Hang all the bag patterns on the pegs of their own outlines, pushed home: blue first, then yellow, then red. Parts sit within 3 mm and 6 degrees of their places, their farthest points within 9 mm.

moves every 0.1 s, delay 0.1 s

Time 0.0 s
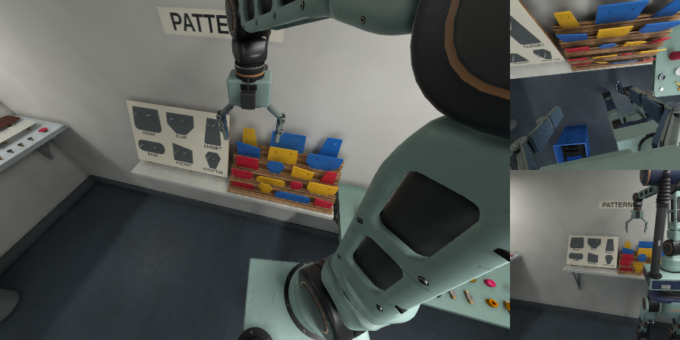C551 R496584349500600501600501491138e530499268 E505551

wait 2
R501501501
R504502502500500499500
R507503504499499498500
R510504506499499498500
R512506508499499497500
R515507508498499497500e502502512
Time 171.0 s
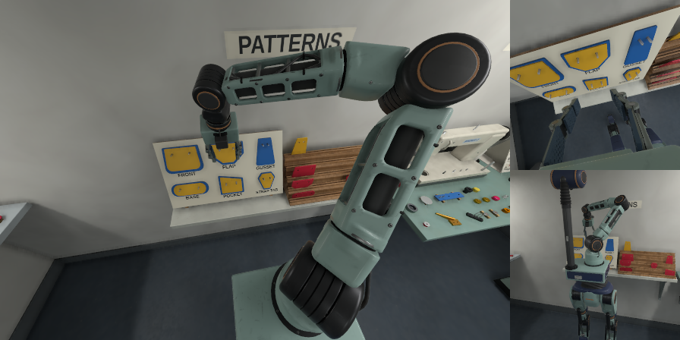C548 R479602360492594532598502517071e568526312 E490548

R552496508505500500500e545513474
R553497510505500500500e543516472
R553498511505500500500e541519471
R552499512505501500500e538521470
R551500514506501500500e534523470
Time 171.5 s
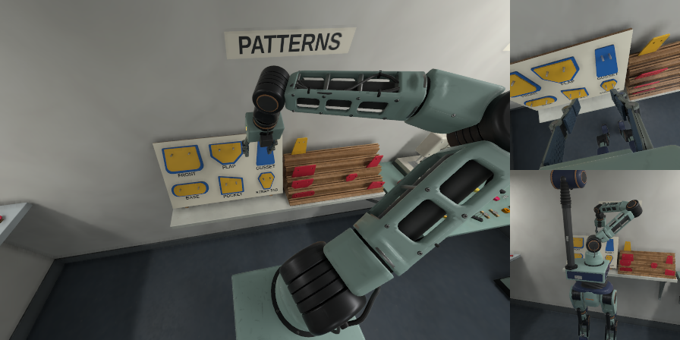C548 R508600365491591541598502518071e592536296 E490548

R551501516506500500500e532525469
R551502517507500500500e529526469
R550504518507501501500e526527469
R549506521508501501500e523529471
R547508523509500501500e520531474
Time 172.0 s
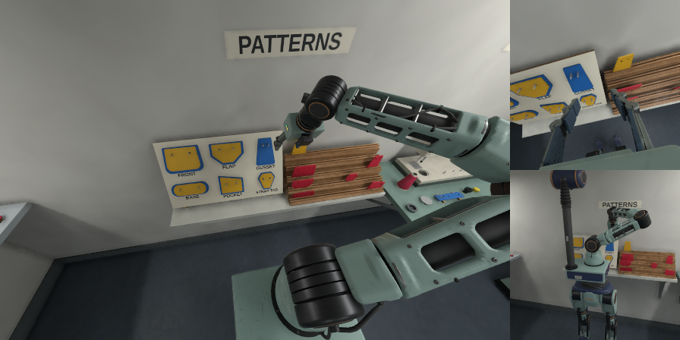C548 R536602375489584553598501517071e608551280 E490548

R544512527511500501500e518533477
R540515530511501501500e515533483
R532521533510501501500e511533495
R524525535509500501500
R513525531506500501500
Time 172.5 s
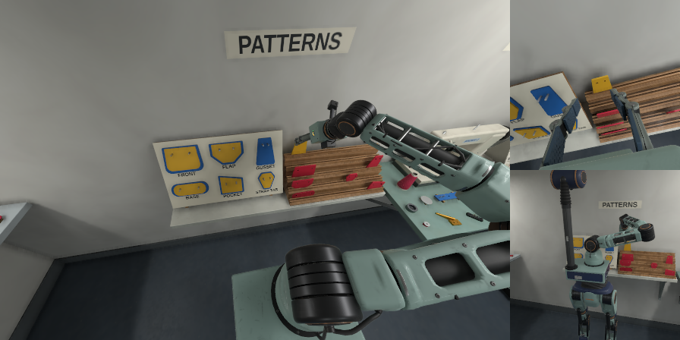C548 R556612392487573568598501518071e616570273 E490548

R505522525
R500516518
R499510511
R499505506501500500500
R499503503
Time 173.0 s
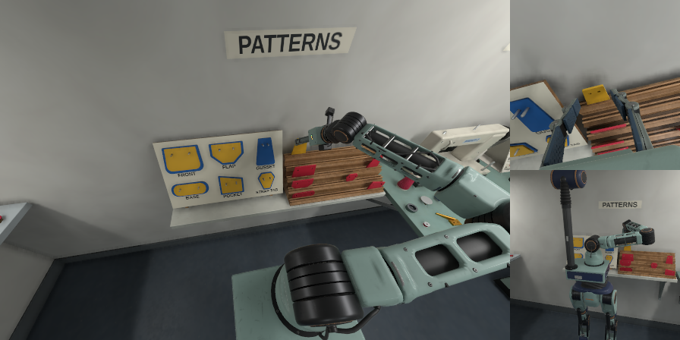C548 R557620401487571569598501518071e616574279 E490548

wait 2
R500500500
hold
R500501501
R499503503500501500500
R498506506
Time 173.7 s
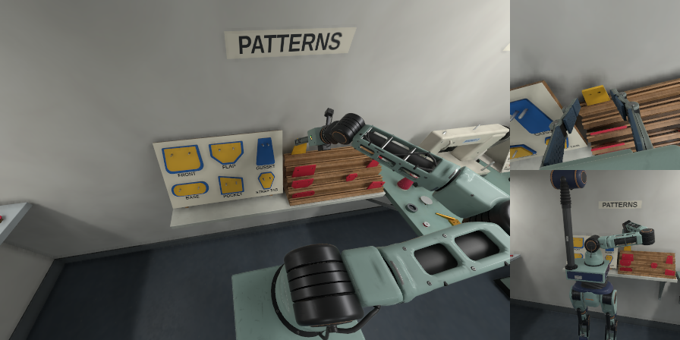C548 R557620402487571570599501517071e615575280 E490548

R497509509
R498511511
R499510510e499510510
R499507507501500500500
R499505504
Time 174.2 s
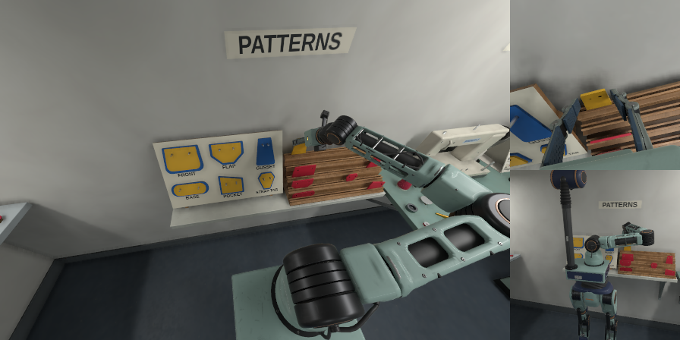C548 R556625406488570570599501517071e615578285 E490548

R499502502
hold
hold
R500500500500500500475
hold
hold
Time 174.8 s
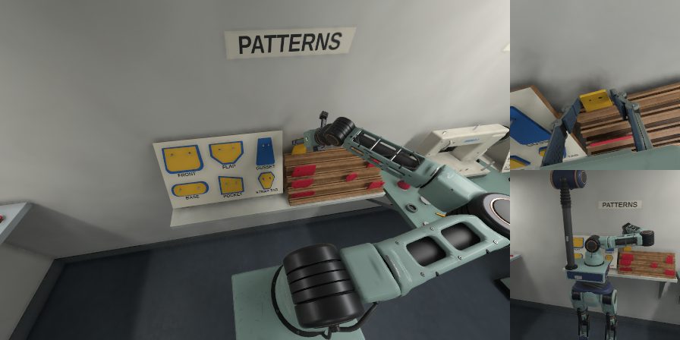C548 R556626407488570570599500517068e615579286 E490548

hold
hold
hold
hold
hold
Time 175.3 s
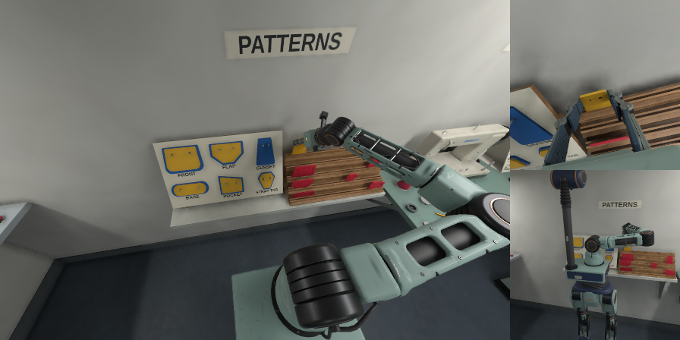C548 R556626407488570570599500517057e615579286 E490548

hold
hold
R500492500
R500484499
R499473497
R496464495499500500500e496479499
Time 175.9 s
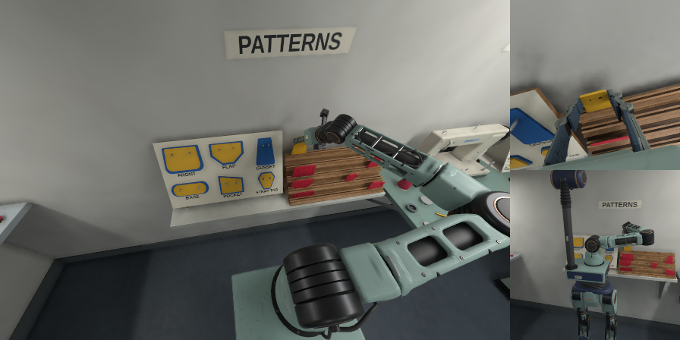C548 R556621407488570570599501517057e614574285 E490548

R488459487495500499500e493470502
R480461478491500498500e489464505
R471471469489500498500e487465507
R465482464488500498500
R461492462488500498500
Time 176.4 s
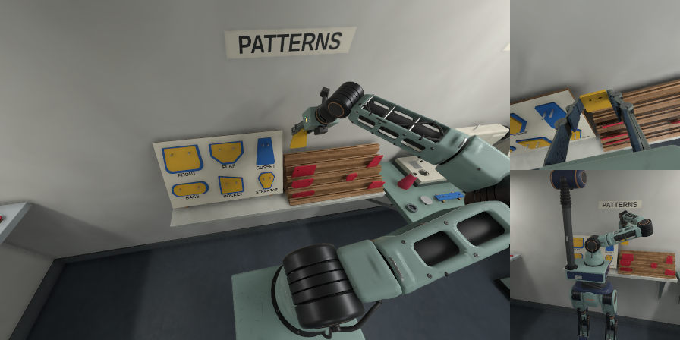C548 R545602395489579560599501517057e608557287 E490548

R458500463488500498500e483475515
R457509468488500498500e481480522
R457515475488499498500e478483529
R460520489488499499500e476488536
R467522504490500499500e475495539
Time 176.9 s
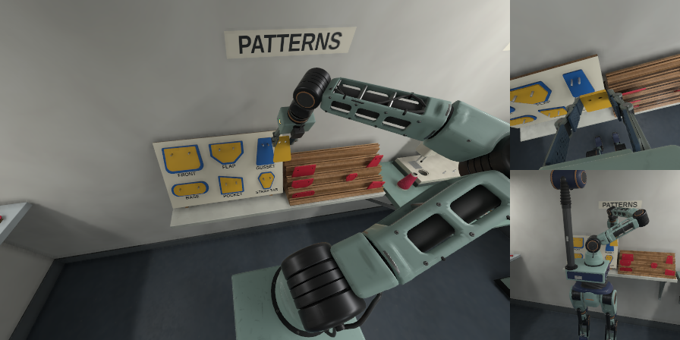C548 R522605379493591542599500517057e597545300 E490548

R477522517493500499500e478502536
R485519523497500500500e484507528
R492512520
R497507513
R499503508
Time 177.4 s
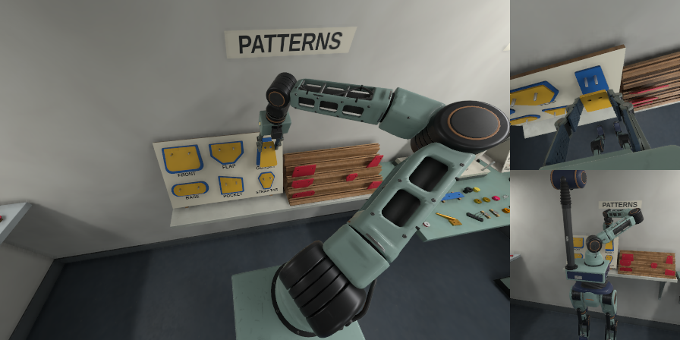C548 R513615388494594533599501517057e589547314 E490548

R500502505
hold
hold
hold
R499501504499500500500
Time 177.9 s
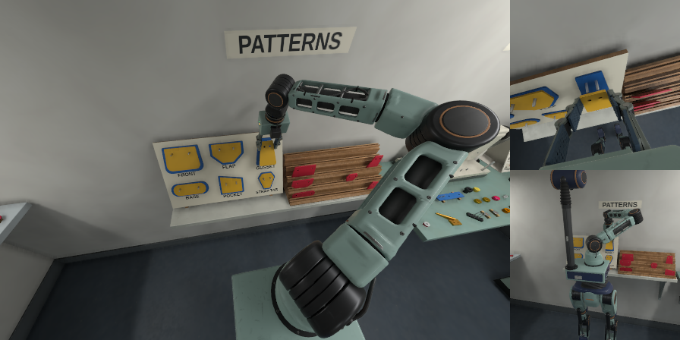C548 R513616389494594534599501517057e589548314 E490548

R498503508
R498504508499500500500
R499503507
R499503507
R498503508
